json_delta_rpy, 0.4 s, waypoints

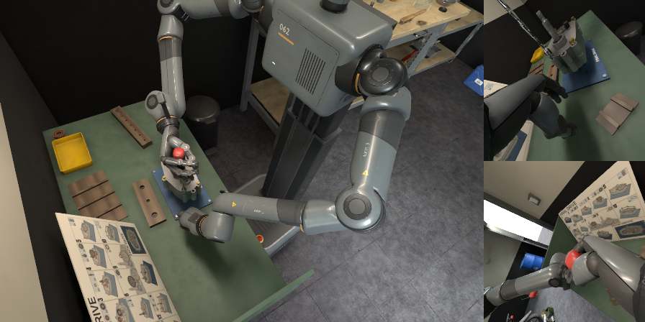R 472 14 1147, -35 94 -3, 87 32 -38, 0, tips 12 48 120, 23 42 121, 6 58 128, -15 79 121. L 511 71 881, 0 0 -100, -22 97 0, 58, tips 16 -9 124, 27 -84 125, 6 -84 125, -13 -40 67. Base. Camera 698 392 1807, -42 -39 -82, -77 63 10

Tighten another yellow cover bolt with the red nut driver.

{"right": {"position": {"x": 5.7, "y": -1.3, "z": -5.9}, "rotation": {"roll": 1.1, "pitch": 0.0, "yaw": -2.9}, "thumb": {"thumb_x": 5.4, "thumb_y": 5.4, "thumb_z": -0.7}, "index": {"index_x": -0.2, "index_y": 0.8, "index_z": 0.6}, "middle": {"middle_x": 0.0, "middle_y": -11.6, "middle_z": -5.5}, "ring": {"ring_x": 0.1, "ring_y": -2.6, "ring_z": 0.2}}, "left": {"position": {"x": 2.0, "y": 0.0, "z": -1.4}, "rotation": {"roll": 0.0, "pitch": 0.1, "yaw": 0.0}, "grip": 0.61, "thumb": {"thumb_x": 0.0, "thumb_y": 0.3, "thumb_z": 0.0}, "index": {"index_x": 0.5, "index_y": -0.2, "index_z": 0.0}, "middle": {"middle_x": 0.0, "middle_y": -0.2, "middle_z": 0.0}, "ring": {"ring_x": 0.0, "ring_y": 0.0, "ring_z": 0.1}}}
